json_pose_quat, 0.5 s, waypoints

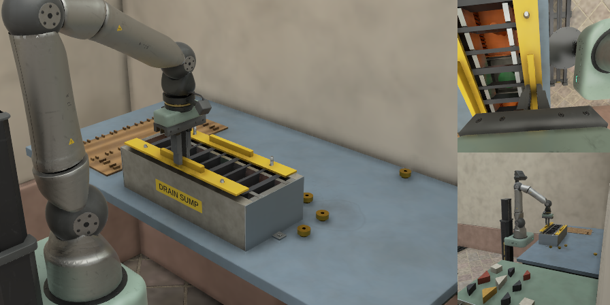R 340 44 140, -1 0 -100, -100 0 1, 11. Base. Camera -528 -1011 777, 63 65 -42, 72 -70 -2
{"arm": {"position": [0.340, 0.044, 0.140], "rotation": [0.001, 0.708, -0.706, -0.003], "gripper": 0.011}, "base": [0.000, 0.000, 0.000]}

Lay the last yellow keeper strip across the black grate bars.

{"arm": {"position": [0.341, 0.044, 0.122], "gripper": 0.000}}
